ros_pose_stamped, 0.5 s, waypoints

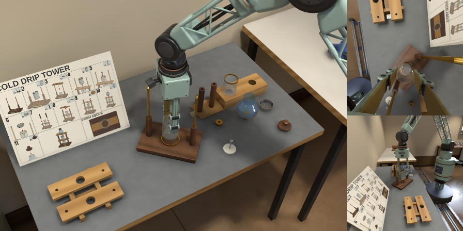R 827 29 140, -1 1 -100, 73 -68 -2, 56. Base. Camera 300 893 1275, 35 -58 -74, -84 -54 3
pose: {position: {x: 0.8266, y: 0.0291, z: 0.1402}, orientation: {x: -0.918, y: -0.397, z: 0.001, w: 0.008}}
gripper: {position: 0.0562}
base: {forward: 0.0000, left: 0.0000, turn_left: 0.000}

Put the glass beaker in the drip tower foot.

pose: {position: {x: 0.8310, y: 0.0191, z: 0.1146}, orientation: {x: -0.917, y: -0.398, z: -0.001, w: -0.001}}
gripper: {position: 0.0466}
base: {forward: -0.0001, left: -0.0004, turn_left: 0.000}
